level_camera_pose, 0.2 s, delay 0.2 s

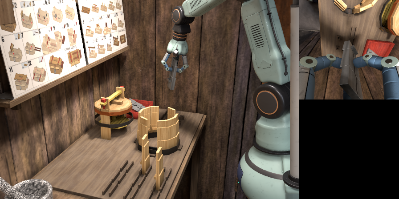R 108 374 1354, -12 98 14, -75 -18 63, 14, tips 0 -16 131, 15 8 132, -12 4 131. Base. Camera 675, 0 35 94, 100 0 0
R527593589488598514425482563014t500500500i500500500m500500500 B500500500

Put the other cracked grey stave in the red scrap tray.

R513600612479594526419468549000t500503498i492495495m506502498
